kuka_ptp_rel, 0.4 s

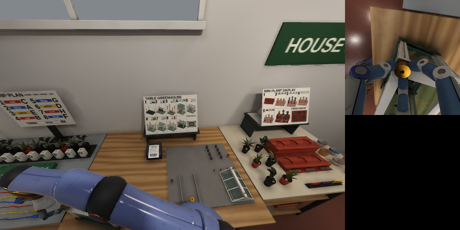R joints -70 61 6 41 -6 79 98, 256 606 182, 1 0 -100, 92 -39 1, 21, tips 0 -20 146, 16 10 146, -14 10 146. Torso joints 584. Base. Camera 27 142 805, 81 -8 -58, -9 -100 0

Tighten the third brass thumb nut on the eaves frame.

PTP_REL {A1 -2.51, A2 0.35, A3 -7.58, A4 -0.79, A5 7.07, A6 0.51, A7 44.10}
GRIP(6.5)
SET_middle({middle_x -0.8, middle_y -1.5, middle_z -1.0})
